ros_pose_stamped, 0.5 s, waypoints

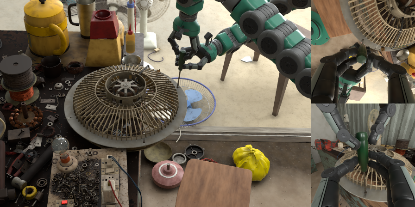R 773 -59 177, 50 86 1, 86 -50 6, 17, tips 0 -17 145, 12 17 146, -12 17 147. L 775 -55 225, 6 -1 -100, 99 -12 6, 21, tips 0 19 145, 12 -19 146, -12 -19 146. Camera 435 1195 1163, 24 -70 -67, -94 -35 3
right_pose: {position: {x: 0.7730, y: -0.0585, z: 0.1774}, orientation: {x: -0.599, y: -0.368, z: -0.627, w: 0.336}}
right_gripper: {position: 0.0169}
right_thumb: {thumb_x: 0.0000, thumb_y: -0.0170, thumb_z: 0.1451}
right_index: {index_x: 0.0115, index_y: 0.0170, index_z: 0.1463}
right_middle: {middle_x: -0.0115, middle_y: 0.0170, middle_z: 0.1467}
left_pose: {position: {x: 0.7755, y: -0.0553, z: 0.2248}, orientation: {x: 0.750, y: 0.661, z: 0.019, w: 0.023}}
left_gripper: {position: 0.0209}
left_thumb: {thumb_x: 0.0000, thumb_y: 0.0190, thumb_z: 0.1448}
left_index: {index_x: 0.0115, index_y: -0.0189, index_z: 0.1464}
left_middle: {middle_x: -0.0115, middle_y: -0.0191, middle_z: 0.1463}

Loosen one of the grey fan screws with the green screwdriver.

right_pose: {position: {x: 0.7727, y: -0.0584, z: 0.1772}, orientation: {x: -0.601, y: -0.369, z: -0.622, w: 0.341}}
right_gripper: {position: 0.0019}
right_thumb: {thumb_x: 0.0000, thumb_y: -0.0120, thumb_z: 0.1431}
right_index: {index_x: 0.0115, index_y: 0.0129, index_z: 0.1453}
right_middle: {middle_x: -0.0115, middle_y: 0.0130, middle_z: 0.1457}
left_pose: {position: {x: 0.7757, y: -0.0555, z: 0.2248}, orientation: {x: 0.750, y: 0.661, z: 0.019, w: 0.023}}
left_gripper: {position: 0.0000}
left_thumb: {thumb_x: 0.0000, thumb_y: -0.0036, thumb_z: 0.1355}
left_index: {index_x: 0.0115, index_y: -0.0003, index_z: 0.1397}
left_middle: {middle_x: -0.0115, middle_y: 0.0000, middle_z: 0.1402}
